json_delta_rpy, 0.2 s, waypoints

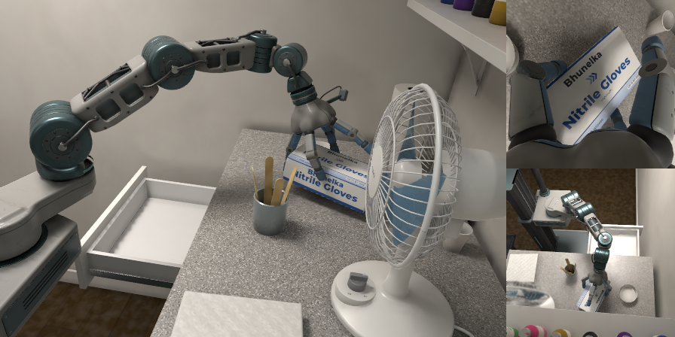R 418 -616 389, -13 -46 -88, -96 27 0, 114, tips 0 -65 157, 109 0 149, 0 68 158, -112 0 147. Camera -472 -535 844, 87 10 -49, 15 -99 7

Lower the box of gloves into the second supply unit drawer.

{"arm": {"position": {"x": 1.8, "y": 11.8, "z": 17.0}, "rotation": {"roll": -0.9, "pitch": 0.2, "yaw": -0.1}, "grip": 0.62, "thumb": {"thumb_x": 0.0, "thumb_y": 20.4, "thumb_z": -1.7}, "index": {"index_x": -7.0, "index_y": 0.0, "index_z": 4.0}, "middle": {"middle_x": 0.0, "middle_y": -32.5, "middle_z": -3.1}, "ring": {"ring_x": 6.0, "ring_y": 0.0, "ring_z": 4.2}}}
